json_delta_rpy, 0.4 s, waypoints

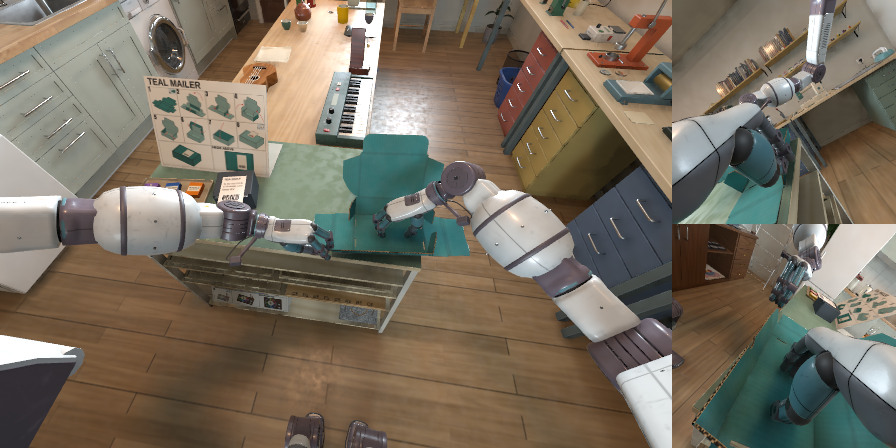R 604 -107 824, 0 3 -100, -5 100 3, 55, tips 21 20 153, 30 96 155, 6 95 155. L 486 93 859, 5 -61 -79, -8 79 -61, 0, tips 18 -55 148, 33 -63 155, 4 -64 155. Base. Head 8 55. Camera 136 11 1504, 57 8 -82, 14 -99 0

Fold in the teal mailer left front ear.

{"right": {"position": {"x": 0.1, "y": -0.5, "z": -14.0}, "rotation": {"roll": 1.9, "pitch": 0.2, "yaw": 0.3}, "grip": 0.47, "thumb": {"thumb_x": -3.6, "thumb_y": -0.8, "thumb_z": 0.9}, "index": {"index_x": -0.4, "index_y": 0.3, "index_z": 0.6}, "middle": {"middle_x": 0.0, "middle_y": 0.2, "middle_z": 0.1}}, "left": {"position": {"x": -11.7, "y": -6.3, "z": -17.0}, "rotation": {"roll": 0.0, "pitch": 0.1, "yaw": 0.0}, "thumb": {"thumb_x": 2.5, "thumb_y": -11.3, "thumb_z": -3.4}, "index": {"index_x": -1.3, "index_y": 9.9, "index_z": -4.6}, "middle": {"middle_x": 1.1, "middle_y": 6.0, "middle_z": -2.6}}, "base": {"forward": 0.1, "left": 0.0, "turn_left": 0.0}, "head": {"pan": -0.1, "tilt": -0.1}}
